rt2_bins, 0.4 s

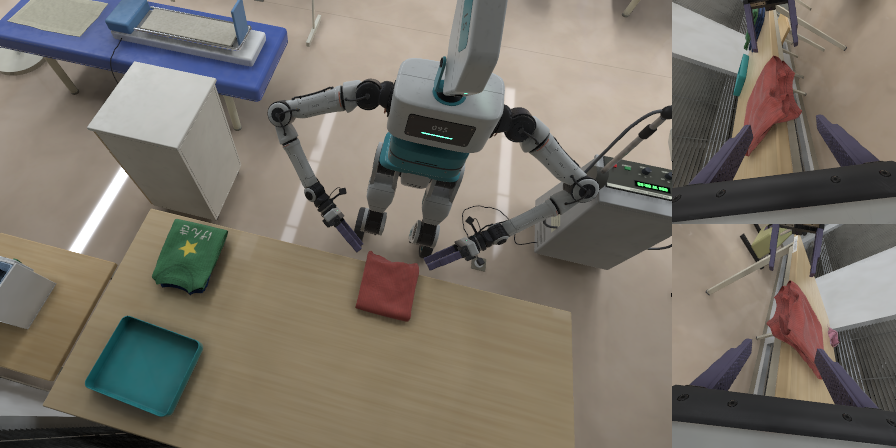R 417 -165 792, 51 79 -34, 56 0 83, 100. L 417 102 791, 51 -79 -34, -56 0 -83, 101. Base. Camera 1007 -133 2100, -45 -9 -89, -25 97 2

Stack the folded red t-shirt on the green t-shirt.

0 148 129 118 128 77 128 48 148 126 118 129 78 127 51 128 128 128
